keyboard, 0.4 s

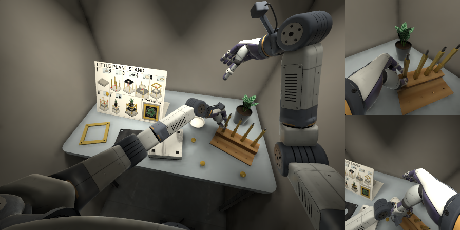R 188 268 466, -52 85 10, 19 0 98, 96, tips 15 -12 123, 21 106 124, 4 106 125, -13 107 122, -28 104 102. L 268 577 441, 51 78 -35, -57 0 -82, 3, tips 15 -32 124, 16 -56 125, 6 -44 66, -9 -40 59, -20 -39 56. Base. Camera 1480, 0 75 66, 100 0 0

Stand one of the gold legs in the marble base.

L> r27 x3
